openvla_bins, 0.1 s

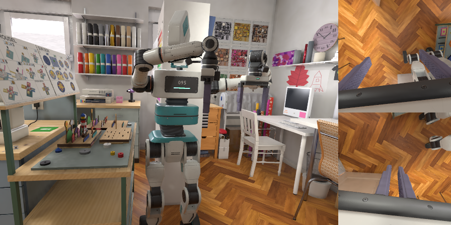R 155 -11 773, -3 99 17, 28 -15 95, 18. L 423 -20 953, -4 99 17, -98 0 -21, 128. Base. Camera 416, 4 -98 -17

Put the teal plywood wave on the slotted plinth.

128 128 128 128 128 128 35 128 128 128 128 128 128 255 122 128 129
